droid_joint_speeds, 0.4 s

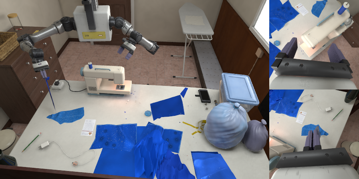R joints 75 57 -71 102 67 -54 -157, 637 -283 364, 67 30 -67, 41 -91 0, 2. L joints 25 53 0 133 -95 86 -5, 423 272 391, 43 -59 -68, -81 -59 -1, 94. Torso joints 375. Base. Camera 1659 325 1186, -73 2 -69, 3 100 -1

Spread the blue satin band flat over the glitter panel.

[-0.03, 0.02, 0.01, -0.32, 0.01, 0.04, -0.08, 1.00, 0.00, 0.00, 0.00, 0.00, 0.00, 0.00, 0.00, 0.00, 0.000, 0.000, 0.000, 0.000]
